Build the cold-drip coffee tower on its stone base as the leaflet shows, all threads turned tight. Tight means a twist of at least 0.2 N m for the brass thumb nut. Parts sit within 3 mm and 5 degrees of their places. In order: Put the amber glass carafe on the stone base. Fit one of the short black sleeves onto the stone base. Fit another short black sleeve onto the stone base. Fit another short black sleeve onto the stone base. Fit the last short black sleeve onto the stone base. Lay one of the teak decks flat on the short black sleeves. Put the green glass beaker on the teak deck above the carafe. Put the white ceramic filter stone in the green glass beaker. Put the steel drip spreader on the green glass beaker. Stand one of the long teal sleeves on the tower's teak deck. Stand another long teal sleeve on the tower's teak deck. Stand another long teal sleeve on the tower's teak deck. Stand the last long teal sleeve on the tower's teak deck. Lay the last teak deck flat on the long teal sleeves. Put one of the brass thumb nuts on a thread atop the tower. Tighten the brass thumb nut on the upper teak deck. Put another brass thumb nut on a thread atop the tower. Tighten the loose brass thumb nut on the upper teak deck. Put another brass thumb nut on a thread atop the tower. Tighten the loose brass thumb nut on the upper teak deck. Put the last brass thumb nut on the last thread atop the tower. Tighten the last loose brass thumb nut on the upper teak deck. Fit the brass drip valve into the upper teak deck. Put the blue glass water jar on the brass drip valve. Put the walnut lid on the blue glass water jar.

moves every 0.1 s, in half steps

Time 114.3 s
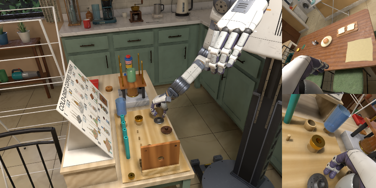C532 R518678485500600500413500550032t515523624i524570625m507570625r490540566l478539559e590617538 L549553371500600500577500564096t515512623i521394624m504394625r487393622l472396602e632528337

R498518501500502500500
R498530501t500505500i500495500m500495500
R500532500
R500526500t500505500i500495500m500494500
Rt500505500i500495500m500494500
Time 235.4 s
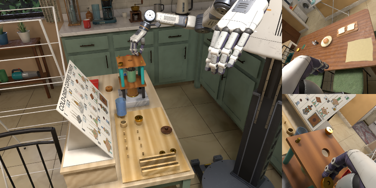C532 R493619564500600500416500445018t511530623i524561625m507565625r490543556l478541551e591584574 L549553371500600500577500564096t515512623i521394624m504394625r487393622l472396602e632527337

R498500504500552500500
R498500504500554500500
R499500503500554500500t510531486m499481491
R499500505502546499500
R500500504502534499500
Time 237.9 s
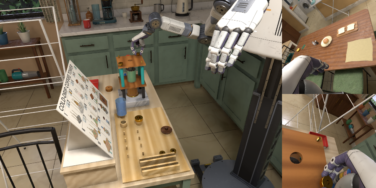C532 R492619564499600500409499541017t515531624i526561625m507564625r490543556l478541551e593596565 L549552371500600500577500564096t515512623i521394624m504394625r487393622l472396602e632528337

R499500498500480500500t510524491i496488496m498486494
R500500500500462500500t504509498i498496499m499495498
R500500500500466500500t500499500i500501500m501501500
Rt499497500i501503500m501504500
R499500498t499495500i501504500m501506500
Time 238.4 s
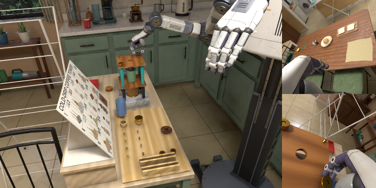C532 R492619564499600500403499523022t516528624i526564625m506566625r490543556l478541551e595593567 L549552371500600500577500564096t515512623i521394624m504394625r487393622l472396602e632528337

Rt499493500i500507500m501507500r500498504l500499503
Rt499495500i498506500m500504500
Rt500505500i497495500m500496500r500498510l501498508
Rt500505500i498495500m499495500
Rt500505500i499495500m500495500
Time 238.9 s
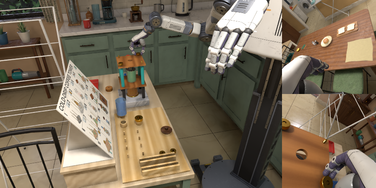C532 R492619564499600500403499523025t515527624i524565625m507568625r490540565l479539558e595594567 L549553371500600500577500564096t515512623i521394624m504394625r487393622l472396602e632528337

Rt500504500i499500500m500495500l500500502
hold
Rt501504499i500497499m500498499
Rt502516495i499490497m499492496r500500497l500500498
Rt503528489i498484495m499486494
R500500500499504498500t504532486i498483494m499484493r500500497l501500497
R500500500500514500500t504532486m499484493r500500497l501501497
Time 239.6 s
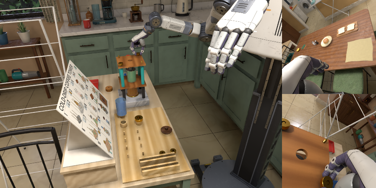C532 R492619564500600500403500525018t515531624i524562625m506565625r490540563l479539557e595594567 L549553371500600500577500564096t515512623i521394624m504394625r487393622l472396602e632528337

R500500500500524500500i497484494r500500497
R499500498500528500500r500500497l500500498
R497500499500530500500r500500497l500500498
R498500501500530500500
R499500503500530500500r500501497l500501498e485504495
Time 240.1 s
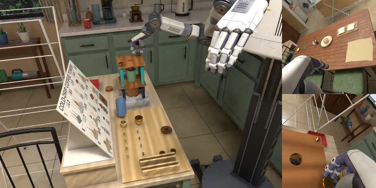C532 R492619564499600500411500546017t510531623i524561625m505565625r490540559l479540554e593597565 L549553371500600500577500564096t515512623i521394624m504394625r487393622l472396602e632528337

R499500503502530499500
R499500503502526499500t511531486m500484493l500501498
R502500503500520500500m500483493r499501499
R502500503499514498500
R502500503499512498500t514532487r500501499l500501499
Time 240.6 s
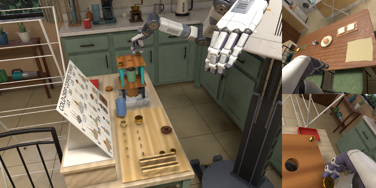C532 R492619563500600500420500560017t508532623i524561624m505565625r490542557l478541551e590598563 L549553371500600500577500564096t515512623i521394624m504394625r487393622l472396602e632528337

R502500503500512500500
R501500502500498500500t516532486r500501499
hold
hold
Rt517532485i497485494
hold
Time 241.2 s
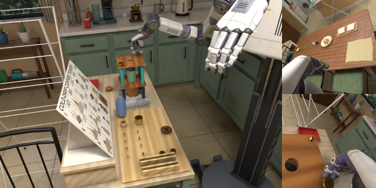C532 R492619564500600500420500559017t509531623i525560624m505565625r490543556l478542551e590598563 L549553371500600500577500564096t515512623i521394624m504394625r487393622l472396602e632528337

R501500502500496500500t512522493i497490497m500488496
R500500500500476500500t502505499i499498499m500497499
R500500500500462500500t499498500i499501500m500501500
R501500502500470500500t499497500i500503500m500503500
Rt500493500i500506500m500507500r500500501l500500501
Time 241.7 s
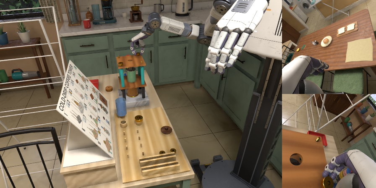C532 R492619564500600500410500543023t508528623i525564625m505568625r490543556l478542551e593596565 L549553371500600500577500564096t515512623i521394624m504394625r487393622l472396602e632528337

Rt504493500i500508500m501507500r500498504l500498504
R499500498t505495501i499508500m501503500r500499504l500499503
Rt505499501i499503501m501499500r500498506l500499504
hold
Rm500498500r500499505l501498504
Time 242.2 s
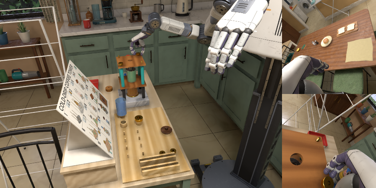C532 R492619564500600500410500543034t514523624i524571626m506571625r490540562l478540555e593596565 L549553371500600500577500564096t515512623i521394624m504394625r487393622l472396602e632528337

R499500498r500500502
Rt501500500r500500502l501499503
hold
Rr500500501
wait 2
R499482498500498500500
R499460494t500498500i500502500m500502500
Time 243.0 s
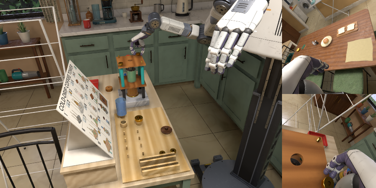C532 R492618563500600500410500543033t515523624i524570626m506570625r490540566l479539559e592596565 L549553371500600500577500564096t515512623i521394624m504394625r487393622l472396602e632528337

R492446474502496499500m500503500
R484450447502494499500e460480514
R477468416502490499500
R480488396503488498500
R486506383503488498500
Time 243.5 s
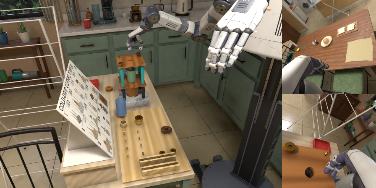C532 R488609549500600502407500537037t515521624i524572626m506573625r490540566l479539559e583592567 L549553371500600500577500564096t515512623i521394624m504394625r487393622l472396602e632528337

R491518380502488499500
R498526384502488499500
R502530383502488499500e454498487
R508534385500488500500e454500485
R510538386499488498500e453504479
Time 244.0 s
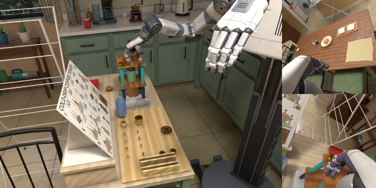C532 R488614523501600504404499529037t515521624i524572626m506573625r490540566l479539559e571592564 L549552371500600500577500564096t515512623i521394624m504394625r487393622l472396602e632527337

R516540387499488498500e454510471
R517540389500488500500
R520542390500488500500
R522544390500488500500
R525548391500488500500
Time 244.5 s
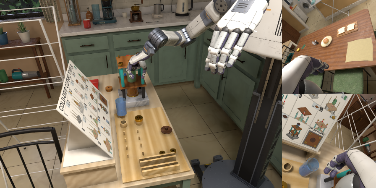C532 R492624496501600505402500519037t515521624i524572626m506573625r490540566l479539559e560597555 L549553371500600500577500564096t515512623i521394624m504394625r487393622l472396602e632527337

R526550393500490500500
R529552394499490498500
R531552397497490499500
R532554399497488499500
R535556399498490501500
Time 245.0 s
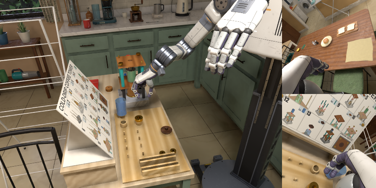C532 R499638468500600504400500509037t515521624i524572626m506573625r490540566l479539559e557608538 L549553371500600500577500564096t515512623i521394624m504394625r487393622l472396602e632527337

R536558401498490501500e506536430
R537562403497492499500e509534431
R536564406497492499500e512530433
R539568406497492499500
R539570411498492501500
